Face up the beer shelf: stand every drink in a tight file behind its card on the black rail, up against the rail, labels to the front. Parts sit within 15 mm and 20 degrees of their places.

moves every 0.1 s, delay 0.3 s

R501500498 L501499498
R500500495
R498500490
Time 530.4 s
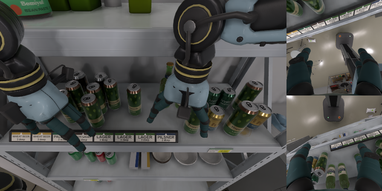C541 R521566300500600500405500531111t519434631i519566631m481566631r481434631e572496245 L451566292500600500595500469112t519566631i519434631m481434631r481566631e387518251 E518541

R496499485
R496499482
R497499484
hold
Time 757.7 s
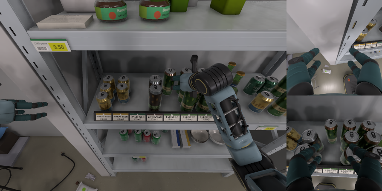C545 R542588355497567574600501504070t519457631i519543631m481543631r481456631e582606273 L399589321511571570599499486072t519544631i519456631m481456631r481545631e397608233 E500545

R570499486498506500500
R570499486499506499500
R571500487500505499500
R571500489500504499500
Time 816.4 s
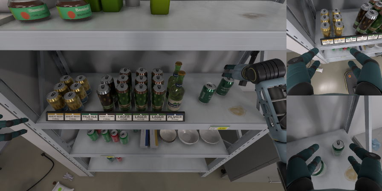C545 R611589375530557576593500464073t518455631i519545631m481545631r481456631e602596266 L392588304510571570599500486076t518546631i519454631m481454631r481546631e399608218 E500545

hold
hold
hold
R502506505498500501500t500498500i500502500m500502500r500497500
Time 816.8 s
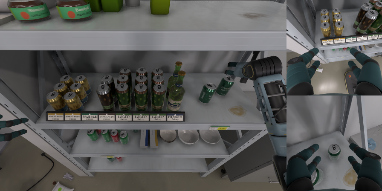C545 R615589378535556575591500458073t518455631i519545631m481545631r481456631e601594270 L392588304510571570599500486076t518546631i519454631m481454631r481546631e399608218 E500545

R505513511496500502500
R509523518493501503500
R511530522492501504500e491489519
R511536523492500504500
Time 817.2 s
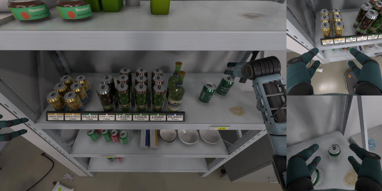C545 R615590380535557574591500458074t518455631i519545631m481545631r481455631e600594271 L392588304510571570599500486076t518546631i519454631m481454631r481546631e399608218 E500545

R511539521493500504500
R509542517494500503500
R507541513495500502500
R504535509496500502500
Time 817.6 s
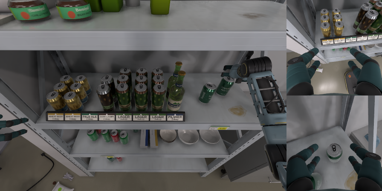C545 R619600387533565569590500457076t518454631i519546631m481546631r481453631e597591276 L392588304510571570599500486076t518546631i519454631m481454631r481546631e399608218 E500545

R503527505
R501517502
hold
hold
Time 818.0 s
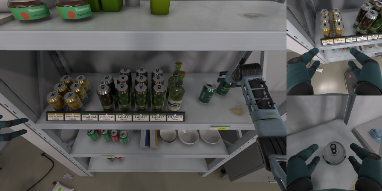C545 R621614392531570564590500457076t518454631i519546631m481546631r481453631e593589281 L392588304510571570599500486076t518546631i519454631m481454631r481546631e399608218 E500545

hold
hold
Rt500513500i500488500m500488500r500512500
hold
Rt500513500i500488500m500488500r500512500
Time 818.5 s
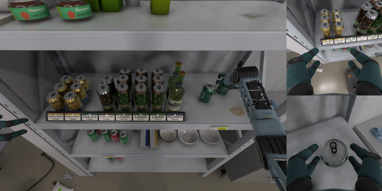C545 R621617392530570564590500457076t518454631i519546631m481546631r481453631e592589282 L392588304510571570599500486076t518546631i519454631m481454631r481546631e399608218 E500545

Rt500505500i500495500m500495500r500505500
Rt501500500i500499500m500499500r500501500
Rt500506500i500490499m500490499r500510499
Rt500513498i500480496m500479496r500520496
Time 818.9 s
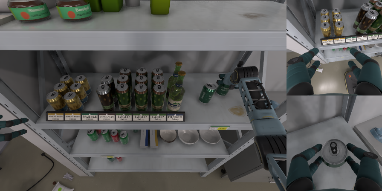C545 R621617392530570564590500457055t519465631i519536631m481537631r481464631e592589282 L392588304510571570599500486076t518546631i519454631m481454631r481546631e399608218 E500545

Rt500518497i500473494m500472494r500527494
R500498499t500517496
R500496499499500500500m500474494r500525494
R500493499
R500491499499500500500
R500491498
R499493498
R499495497
